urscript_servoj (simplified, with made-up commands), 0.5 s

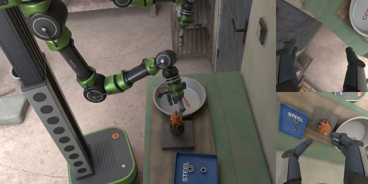R joints 16 7 112 -37 -98 -125, 476 -406 258, 0 0 -100, -11 99 0, 50, tips 0 -34 146, 12 33 147, -12 33 147. L joints -13 57 29 18 -106 26, 734 41 255, 27 -6 -96, -94 -25 -24, 126, tips 0 75 145, 12 -74 147, -12 -74 147. Torso joints 780. Base. Camera 226 -1173 1232, 9 69 -72, 95 -26 -14
right: servoj([0.2870, 0.1153, 1.9474, -0.6437, -1.7072, -2.1770])
right: rq_move(153)
right: set_thumb([0.000, -0.034, 0.146])
right: set_index([0.012, 0.033, 0.147])
right: set_middle([-0.012, 0.033, 0.147])
left: servoj([-0.2219, 0.9945, 0.5108, 0.3079, -1.8563, 0.4595])
left: rq_move(0)
left: set_thumb([0.000, 0.075, 0.145])
left: set_index([0.012, -0.074, 0.147])
left: set_middle([-0.012, -0.074, 0.147])
set_torso([0.780])
set_base([0.000, 0.000, 0.0000])

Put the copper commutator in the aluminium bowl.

right: servoj([0.2641, 0.0954, 1.9373, -0.6463, -1.7003, -2.1426])
right: set_index([0.012, 0.034, 0.147])
right: set_middle([-0.012, 0.034, 0.147])
left: servoj([-0.2216, 0.9939, 0.5118, 0.3082, -1.8564, 0.4592])
set_base([0.000, 0.000, -0.0001])
